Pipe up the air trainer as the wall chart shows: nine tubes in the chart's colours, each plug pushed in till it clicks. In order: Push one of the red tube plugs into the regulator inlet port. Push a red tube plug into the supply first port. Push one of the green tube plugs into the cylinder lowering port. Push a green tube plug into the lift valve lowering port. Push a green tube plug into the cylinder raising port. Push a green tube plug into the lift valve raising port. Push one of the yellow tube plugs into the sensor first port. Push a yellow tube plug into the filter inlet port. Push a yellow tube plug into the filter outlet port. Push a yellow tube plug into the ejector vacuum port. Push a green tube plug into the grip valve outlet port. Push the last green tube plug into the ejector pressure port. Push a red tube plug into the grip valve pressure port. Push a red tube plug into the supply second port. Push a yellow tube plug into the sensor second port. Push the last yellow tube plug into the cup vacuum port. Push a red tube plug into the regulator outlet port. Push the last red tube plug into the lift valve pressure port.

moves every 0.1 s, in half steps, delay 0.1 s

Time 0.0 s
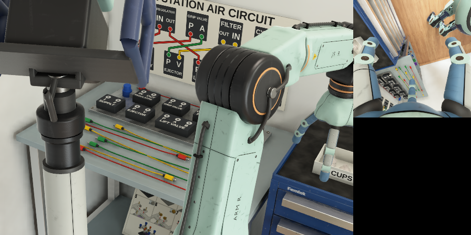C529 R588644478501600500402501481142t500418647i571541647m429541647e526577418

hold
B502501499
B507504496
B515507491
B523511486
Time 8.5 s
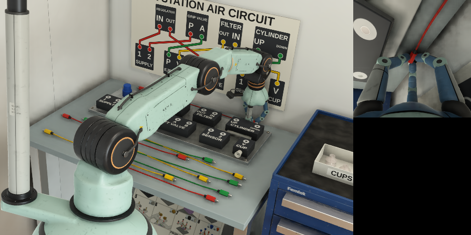C529 R583726660508599513548485586013t500487646i512509646m487509646e523650586

R500492500
R498484499
R497476498t500506498m503496499
R498474496t500506497i497496498m503496498
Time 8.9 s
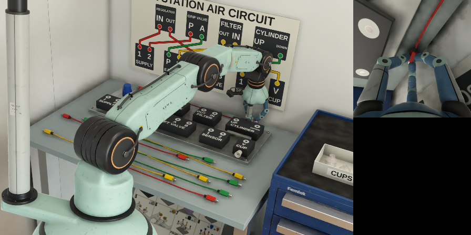C529 R582723659508599514548484586011t500487646i512507646m489507645e522647585

R499476497t500507497i495495498m504495498
R499482497t500509496i494494497m505494497
R498488499t500509496i493493496m506493496
R498492499t500510495i492492495m507492495
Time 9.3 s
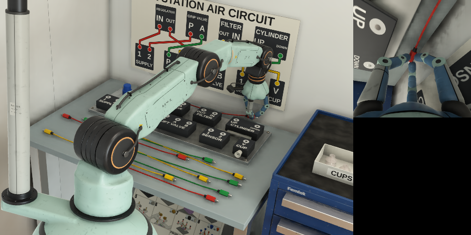C529 R582719659508599514548484586010t500487646i512507646m489507645e522644585

Rt500510495i492492494m508492495
hold
Rm507492495
Rt500511495i494492496m506491496
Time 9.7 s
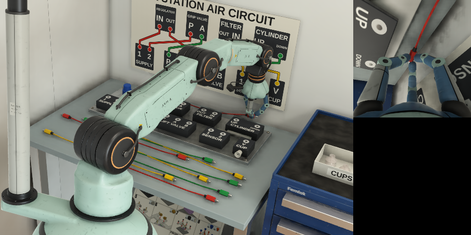C529 R582719659508599514548484586009t500488646i510507645m490507645e522643585

hold
hold
Rt500511494i496491495
hold
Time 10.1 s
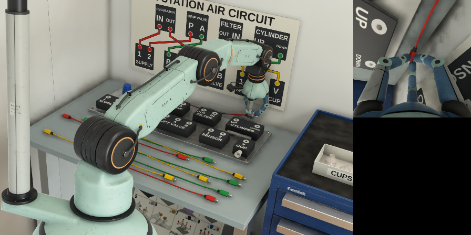C529 R582719659508599514548484586008t500488646i510507646m490507645e522643585

hold
hold
hold
Rt500512494i496491496m504491495
hold
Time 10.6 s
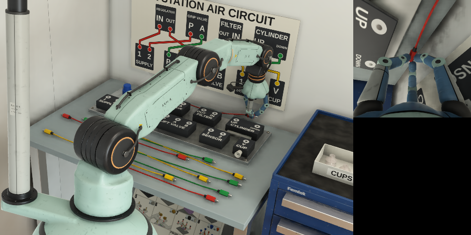C529 R582719659508599514548484586008t500488646i510507645m490507645e522643585

R500496500
R500480500501500498500i497491497m504490496
R498460499503500495500
R496436495507500493500
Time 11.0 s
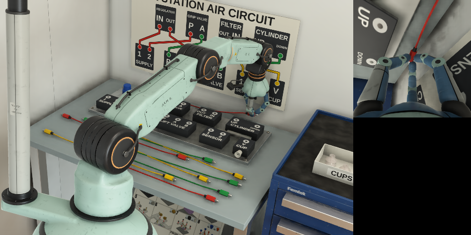C529 R582714659510598515548482586008t500488646i510507646m490507645e521639584

R496414492511500491500
R496396492512500489500t500514493i497491496m505490495
R496384492513500487500
R495376494515500486500t500513493
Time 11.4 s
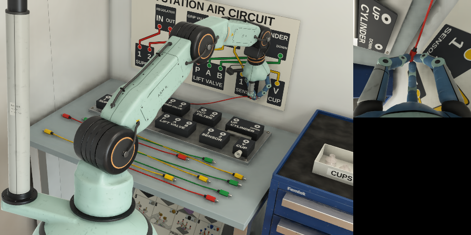C529 R581696658517596523546472584008t500488646i510507646m490507645e516624579

R496372495515500486500t500512494
R498366496515500486500
R497364498516500487500
R494370498516500487500
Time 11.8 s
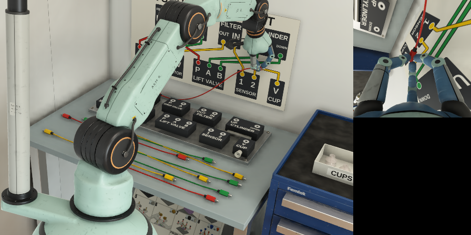C529 R581663657528589536541455579008t500488646i510507646m490507645e507604569

R490376500515500486500
R480386508515502486500
R467394516515502486500
R448408527515500486500
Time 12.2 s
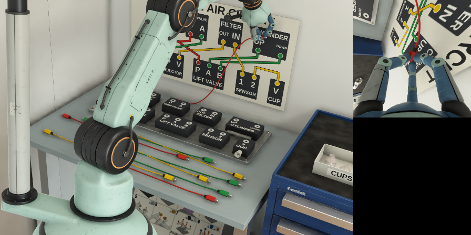C529 R578640658536582544537444574008t500488646i510507646m490507645e501597564

R428418538515500486500
R407428548517500485500
R395436554517500485500
R394448556516500484500
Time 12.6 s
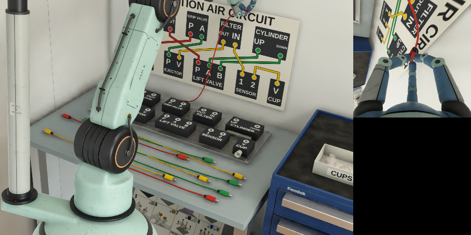C529 R561623667545572553530432566008t500488646i510507646m490507645e490590560

R396456557516500484500
R401462553516498487500
R409462549516498487500
R425460539516500487500
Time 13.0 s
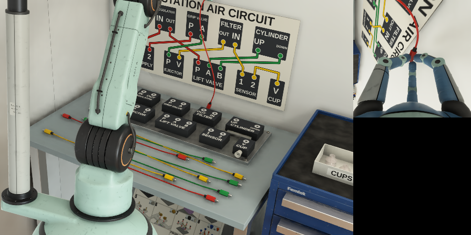C529 R538612679552559561522421558008t500488646i510507646m490507645e480587559

R444454529516500487500
R464444517515500486500
R478436507511500488500
R479436498502502497500i498491496
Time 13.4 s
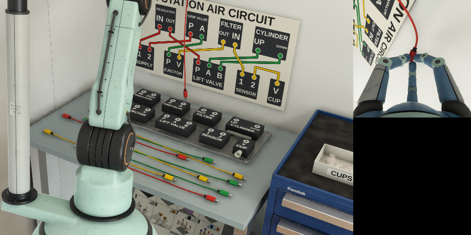C529 R528601684558547567514414548008t500488646i510507646m490507645e475586558

R471444490493504503500
R450464478489506505500
R423478464488506507500
R392486448488506507500t499514492i496489495m506488494
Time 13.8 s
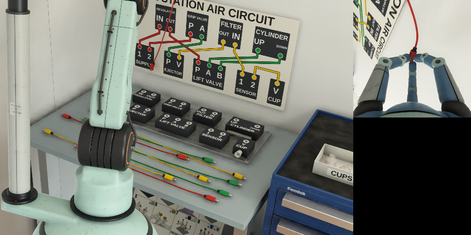C529 R516590679559552562518417553008t500488646i510507645m490507645e471585558

R370492438488504507500t499515491i494488494m507487493
R351496430487506508500m508486493
R339498424487506508500
R340500422486506507500
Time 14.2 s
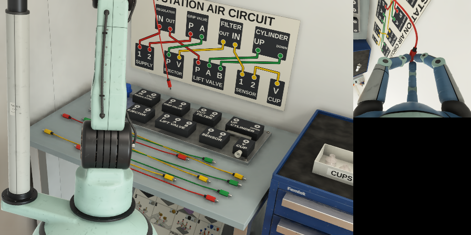C529 R485589664559559555524422558008t500488645i510507645m490507645e464581549

R346500424486506507500
R350504429487506508500
R349508431487506508500
R355516433487506508500
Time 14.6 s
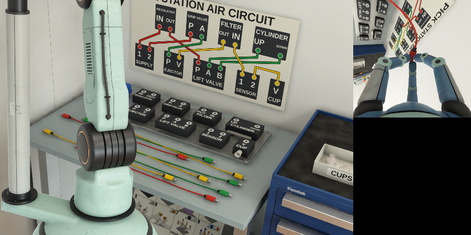C529 R452590647557567547530429564008t500488645i510507646m491507645e455581548

R370528438486506507500
R392542448484506509500
R418552461486506510500
R453556473487506508500
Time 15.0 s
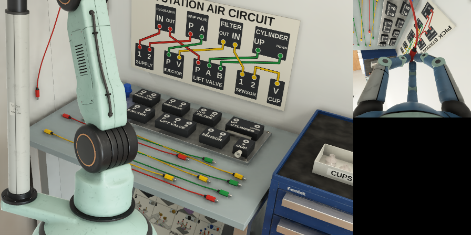C529 R428598635555574538537437569008t500488645i511507646m491507645e446583550

R486556481486506507500
R521552483487506508500
R548546479489504509500
R574536466492502512500
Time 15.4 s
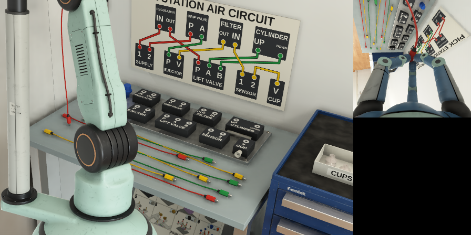C529 R430609632553579530542444572008t500488645i511507646m491507645e448582549

R593532457494502513500
R607534449494500513500
R615540448494500513500
R615546448494502513500
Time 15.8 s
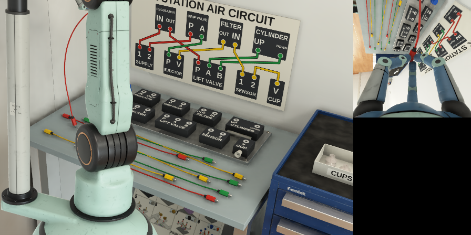C529 R454618621545585526547453574008t500488645i511507646m491507645e468575530

R610550449494502513500
R600554452494500513500
R596562454495500511500
R594568458495500511500
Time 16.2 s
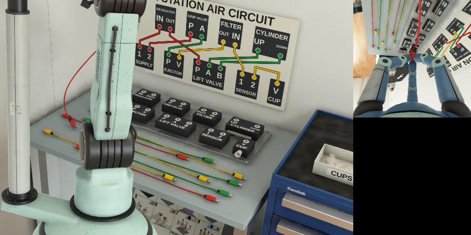C529 R474629611538590522551460576008t500488645i511507646m491507645e473574516

R591574458495500511500
R593586459495502511500
R590594460495502511500
R582596464495500511500
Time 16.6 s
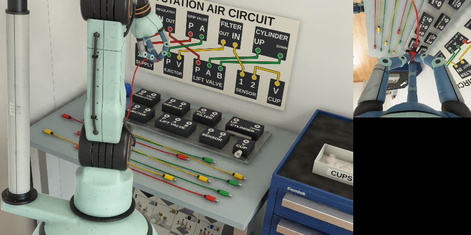C529 R497650601529594518555468577007t500489645i511507645m493508645e466574506

R575600464495500511500t500513493i495488494m504485494
R571614464493502510500t500507498i482490490m501491498
R568614471493502510500t500507497i484496492m501496499
R559612477493500510500t500508496i484499493m502495498
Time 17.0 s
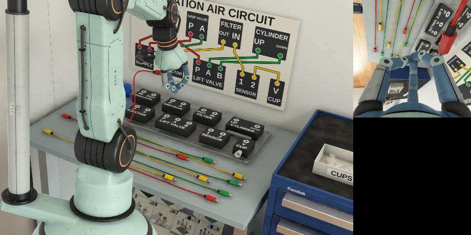C529 R510670595521596515558475578000t500493644i511499644m501503640e463574512

R540588484495500507500t500499503i497505503m492500507
R517540492
R502508497500500500500t500500503i496503502m493499506
Rt500504500i494499500m500497502
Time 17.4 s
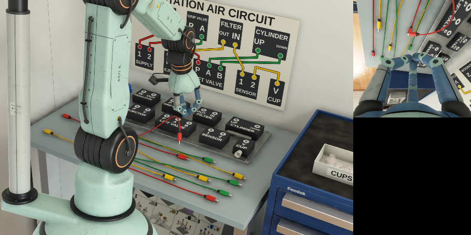C529 R517684592517598513559480578002t500491647i509504647m494505646e467574524

Rt500505499i494498499
Rt500507496i492496495m507495496
R500500500t500506497i493497496m506496496
hold
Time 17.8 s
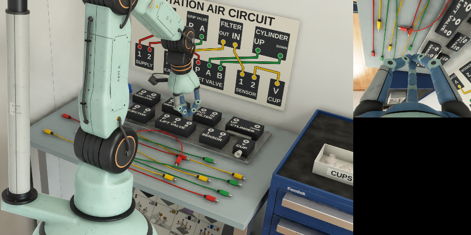C529 R517684592517598513559480578000t500493647i507504647m494504647e467574524

R502504501496500502500t500504498i496498497m504497497
R501514506488498507500t500496499i502502499m497501499
R502528511475494515500t500488500i509506500m489505500
R505544521463492523500t500486500i511507500m487507500
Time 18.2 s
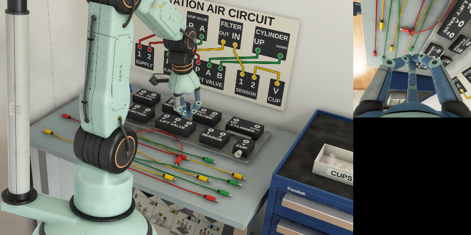C529 R517686592513599507558487580001t500491646i508504646m493505646e469575527

R508556524453490531500
R508564527446490536500i506503500
R506568526445490538500
R505572525447490539500
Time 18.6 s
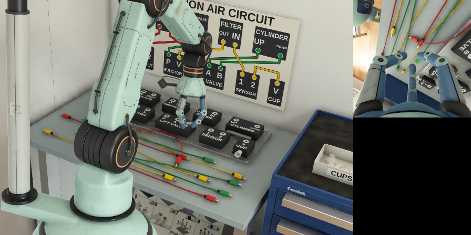C529 R518700597487593465548537579027t500478647i518511647m481511647e489590561

R501572520454492536500
R498576511459496532500
R496570499471498524500
R494552491489498509500
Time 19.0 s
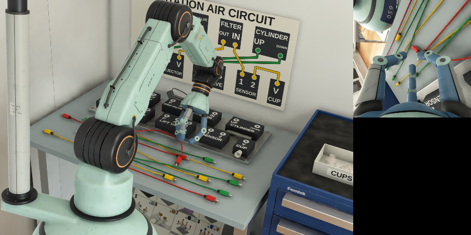C529 R518715599470573438533569565028t500478647i519511647m481511647e502614581

R493532488
R497514493
hold
hold
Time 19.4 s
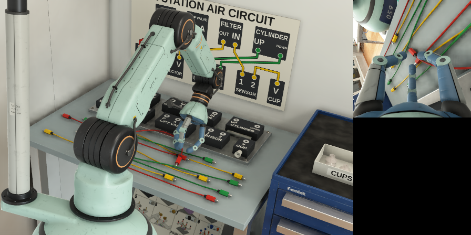C529 R517720597470572437532570564028t500478647i519511647m481511647e502616583

hold
R498500499
hold
R496502495507496497500
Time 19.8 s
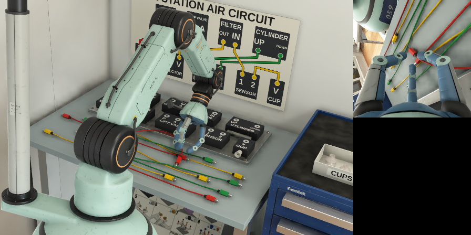C529 R517720597470572438532569564028t500478647i519511647m481511647e502616583

R491506484519486494500
R487508477526480491500
R485512473527480489500
R489514478521484490500
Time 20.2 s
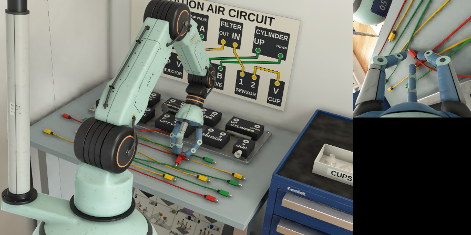C529 R515722594480581446528558576028t500478647i519511647m481511647e499609579

R493514486512492493500
R499514494504496498500
R502512501
R501510503t500506500i496498500m504497500
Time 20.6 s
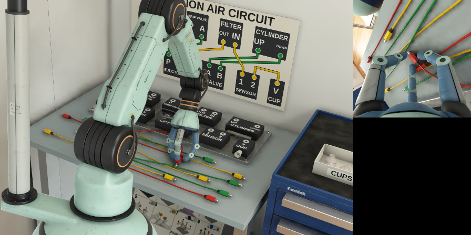C529 R514725591486586451525551582028t500478647i519511647m481511647e495603575

R501510503
Rt500506500i496498500
R499504502t500504500i496498500m505499500
Rt500504498i496498498m505499498
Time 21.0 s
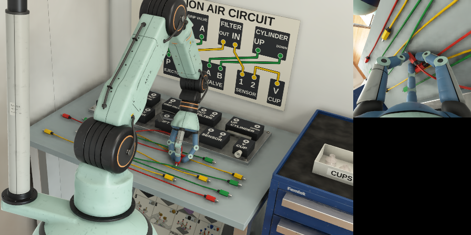C529 R514726592486586451525551582017t500484647i515508646m484507646e496605576

R500502500t500506497i494497497m507498497
Rt500507497i493496497m508497497
Ri492496497m508497497
Rt500507497i491495496m509496496
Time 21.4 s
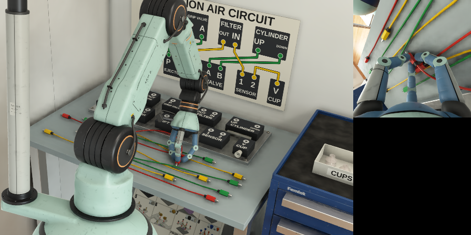C529 R514726592486586451525551582012t500487646i513507646m487506646e496605576

Rt500507497i490495495m510496495
Rt500508496i489494494m511495494
Rt500509496i488494493m512495493
Ri487493493m513494493
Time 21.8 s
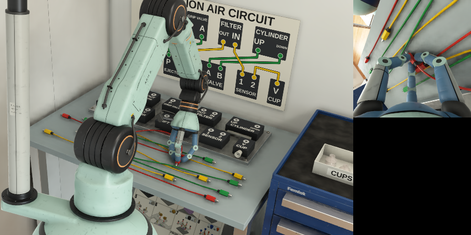C529 R514726592486586451525551582011t500487646i513507646m487506646e496605576

Rt500510495i486493492m514494492
Rt500511495i485492492m515493492
Rt500512494i484492490m516493491
Ri483491490m517492491
